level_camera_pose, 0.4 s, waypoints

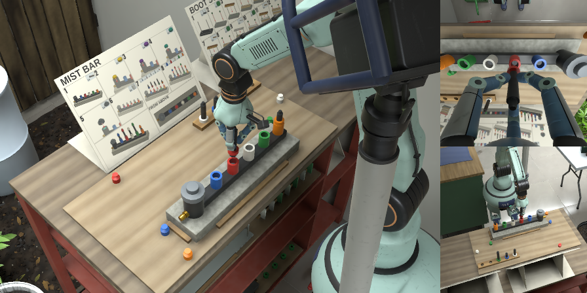R 33 894 859, 1 100 1, -95 1 -31, 11, tips 0 -15 146, 12 7 146, -10 6 146. Base. Camera 1082, 0 73 68, 100 0 0
R508723465501600501405501469011t500500500i500500500m500500500 B500500500

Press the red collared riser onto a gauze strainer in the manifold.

R508724464501600500405500469000t500510495i488491493m510493494
